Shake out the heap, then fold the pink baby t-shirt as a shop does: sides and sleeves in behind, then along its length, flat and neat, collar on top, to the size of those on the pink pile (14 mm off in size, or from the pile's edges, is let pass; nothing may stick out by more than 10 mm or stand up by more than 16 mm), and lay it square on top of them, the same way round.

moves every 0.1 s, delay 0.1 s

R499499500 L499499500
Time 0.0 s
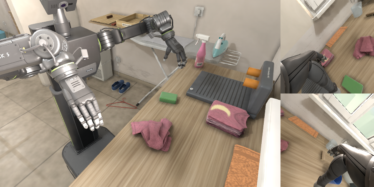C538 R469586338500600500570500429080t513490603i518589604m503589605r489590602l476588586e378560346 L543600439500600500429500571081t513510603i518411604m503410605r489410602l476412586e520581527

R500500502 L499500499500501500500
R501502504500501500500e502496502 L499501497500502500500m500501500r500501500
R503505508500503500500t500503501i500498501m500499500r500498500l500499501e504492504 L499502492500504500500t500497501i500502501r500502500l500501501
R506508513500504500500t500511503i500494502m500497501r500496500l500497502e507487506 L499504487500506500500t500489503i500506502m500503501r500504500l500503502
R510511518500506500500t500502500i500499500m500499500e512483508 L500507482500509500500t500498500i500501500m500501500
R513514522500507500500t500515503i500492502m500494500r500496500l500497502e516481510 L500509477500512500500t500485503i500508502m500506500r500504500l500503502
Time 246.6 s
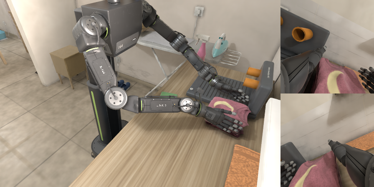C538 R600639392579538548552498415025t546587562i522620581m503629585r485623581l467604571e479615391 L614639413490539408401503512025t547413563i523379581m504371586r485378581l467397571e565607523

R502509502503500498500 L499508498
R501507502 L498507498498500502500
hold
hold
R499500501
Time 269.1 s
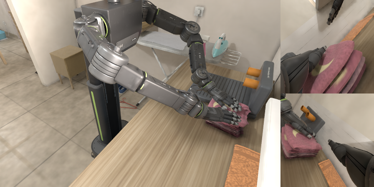C538 R581633371534594501594466503025t546587562i522621581m503629585r485622582l467604571e480560365 L605650408528590468441543568025t547413562i522379581m504371586r485379583l467397571e575584506

L499510502r500499499e497506494
L499511501r500498498e496506494
L499510501r500499498
L499509501r500498498
L499506502r500500499
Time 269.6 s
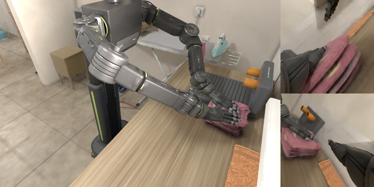C538 R581633371534594501594466503025t546587562i522621581m503629585r485622582l467604571e480560365 L604654409529591469440542567025t547413562i522379581m504371586r485378582l467397571e574587505

L499503501r500501500
L499501501r500501501
hold
L499500501500499500500i500501501
hold
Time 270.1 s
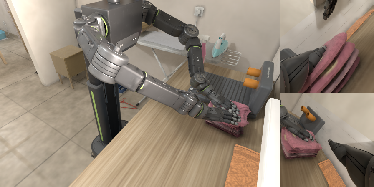C538 R581633371534594501594466503025t546587562i522621581m503629585r485622582l467604571e480560365 L604655409529590469440543567025t547413562i523379581m504371586r485378582l467397571e573588504

hold
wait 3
L500501501i500500501
L500502501
hold
R499499502 L499500501
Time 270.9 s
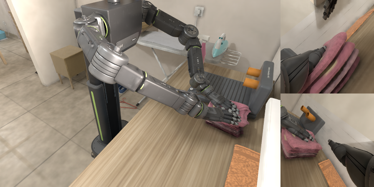C538 R581633371534594501594466503025t546587562i522621581m503629585r485622582l467604571e480560365 L604656409529590469439543567025t547413562i523379581m504371586r485378582l467397571e573589504

R500499503 L499497502
R501498504500501500500 L500494502
R501498505 L500490502
R502497506500502500500 L500487502501500501500i500501500
R502497507500503500500 L500484503i500500499
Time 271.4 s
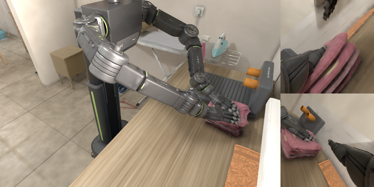C538 R581633372534594501594466503025t546587562i522621581m503629585r485622582l467604571e481560365 L604655409529591469439543567025t547413562i523379582m504371586r485378582l467397571e573588505

R503497508500503500500 L500483503i500500499
R503496508500504500500 L500482504i500501500
R504496510500504500500 L501481504501500501500e506484502
R505495512499505500500 L501481505i500497496e506482503
R506495515499506500500 L502479507501500501500
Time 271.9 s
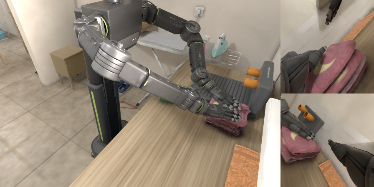C538 R582632375534594500594466498025t546587562i522621581m503629585r485622582l467604571e483558366 L605648410528591470439541567023t547413562i522383586m504371586r485378582l467397571e576583507

R507493518500507500500 L503477509501500501500
R509492521500508500500 L504475511502500502500
R510491523500509500500 L505474513i500501500
R511492524500510500500 L505474513502500502500i500498497
R511492524500510500500e518500512 L505474514
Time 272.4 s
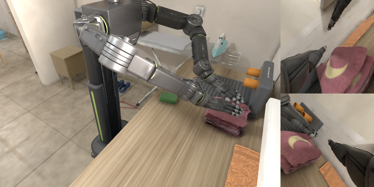C538 R586630382534594496593466489025t546587562i522621581m503629585r485622582l467604571e488555370 L606639413526592472438539568024t547413562i522382585m504371586r485378582l467397571e579575511

R511492524500510500500e514504510 L505475513502501502500i501496495
R510492523500509500500 L505476513
R509493520499508500500 L504479511502500501500e503481508
R508494517499507500500 L503482510i500501500e502482506
R506495514500505500500 L503486507501500501500i500498497
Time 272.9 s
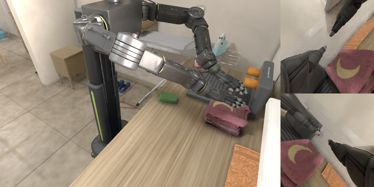C538 R591627391533594492591466476025t546587562i522621581m503629585r485622582l467604571e495555374 L609629419524593474438536569024t547413562i522382584m504371586r485378582l467397571e580567516

R503496510500504500500 L502490505
R501497506 L501494504
hold
hold
L498499500
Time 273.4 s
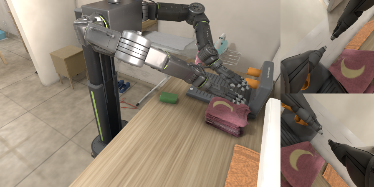C538 R593625395532594490589466471025t546587562i522621581m503629585r485622582l467604571e498554377 L610625421524594474437535570024t547413562i522382585m504371586r485378582l467397571e581563518

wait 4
R499500499 L498500500
hold
hold
L499499500
hold
hold
R496500502 L496500502
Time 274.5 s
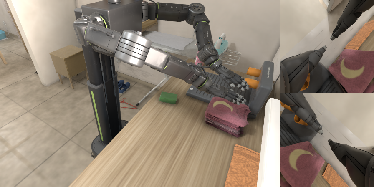C538 R593625394532594490589466471025t546587562i522621581m503629585r485622582l467604571e498555377 L610626420523594475437535570024t547413562i522382585m504371586r485378582l467397571e581563518

R492501505 L493501504
R487503508 L487503508501500500500
R482505512 L482505511501500501500
R477507515501500501500e494502495 L477507514
R474509518501500502500e495501496 L473508517501500501500
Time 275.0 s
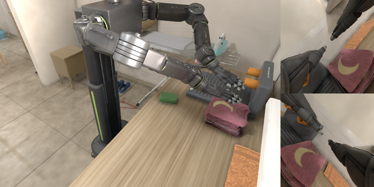C538 R589627397533594489589466471025t546587562i522621581m503629585r485622582l467604571e496555376 L606627423523594475437534570024t547413562i522382585m504371586r485378582l467397571e581563520

R471511520e494503495 L470510518501500501500
R469512521500500502500e494506495 L468511519502500501500
R469513521501500502500e495508496 L468512519502500502500
R470514520501500502500e497508497 L469512519e499507509
R473514517501500502500 L472512517502500502500e499506507
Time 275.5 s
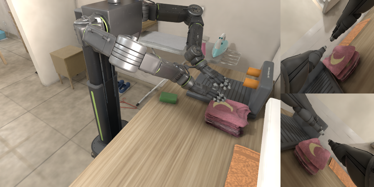C538 R577632405530595490590468471025t546587562i522621581m503629585r485622582l467604571e494557373 L593631430522595477436532570024t547413562i522382585m504371586r485378582l467397571e581566526

R476513516 L475513515e499506505
R479514514500500502500 L479514513
R482514512500500502500 L482514511501500501500
R484515511501500502500 L484515510502500501500
R485516510501500502500 L484515510
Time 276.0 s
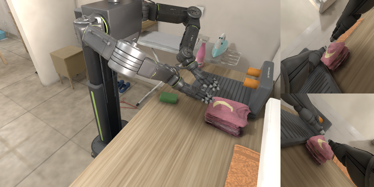C538 R568637411528596491591471470025t546587562i522621581m503629585r485622582l467604571e493561373 L584637436520596478436530571024t547413562i522382585m504371586r485378582l467397571e580570528

R485517509 L485517510501500501500
R485517509 L486517509501500501500
R487518508500499501500 L487518508
R489518507e496522500 L489518507501500501500
R491518505501500501500e495521500 L491518505501500501500e499509497
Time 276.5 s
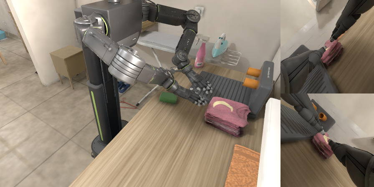C538 R562645414526596492592472471025t546587562i522621581m503629585r485622582l467604571e493566373 L579644440519596480435527571024t547413562i522382585m504371586r485378582l467397571e579575529

R494517503 L494517503e499507496
R496517501500500501500 L496517502
R498517501 L498518501
R499517501 L499518501
R499517501 L499517501
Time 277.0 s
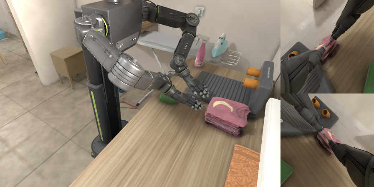C538 R561652415525597492592474470025t546587562i522621581m503629585r485622582l467604571e492574373 L577652441518596481435526572024t547413562i522382585m504371586r485378582l467397571e579579528

R499515500 L500514500
R499513500 L500512500
R501509499 L501509499
R503506498 L502507498
R504504497 L504504497
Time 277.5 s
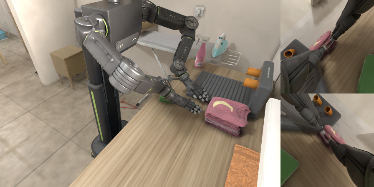C538 R561658415525597492592474471025t546587562i522621581m503629585r485622582l467604571e492578375 L578657440518596481435526572024t547413562i522382585m504371586r485378582l467397571e577583527

R504502497 L504502497
hold
hold
L500500500
hold
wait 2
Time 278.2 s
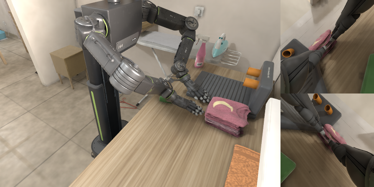C538 R562659414525597492592474471025t546587562i522621581m503629585r485622582l467604571e492579375 L579659439518596481435526572024t547413562i522382585m504371586r485378582l467397571e577583526

R500499500 L500498500
R500498499
R501497499 L501497499
R502496498 L502497499m500501500
R502497498 L502498498
R503498498 L503499498m500499499
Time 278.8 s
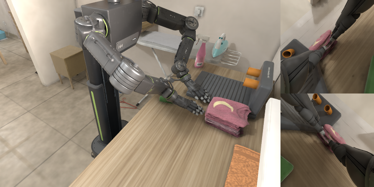C538 R563658414525597492592474471025t546587562i522621581m503629585r485622582l467604571e492578375 L580658439518596481435527572023t547413562i522382585m504372586r485378582l467397571e577583526

R503499498 L503499498m500500499e501497495
R503499498 L503499498m500499499
R503499497e503496501 L503499497
R503499497 L503500497m500501501
R503499498 L503499497m500500501
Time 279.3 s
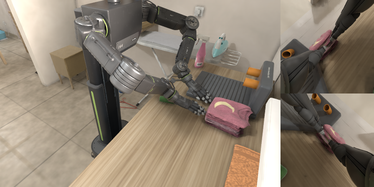C538 R565658413525597492592474471025t546587562i522621581m503629585r485622582l467604571e493578375 L581658438518596481435526571024t547413562i522382585m504371585r485378582l467397571e578582525

R502499498 L503499498
R502499499
R501500499 L501499499i500501500
Li500498497
hold
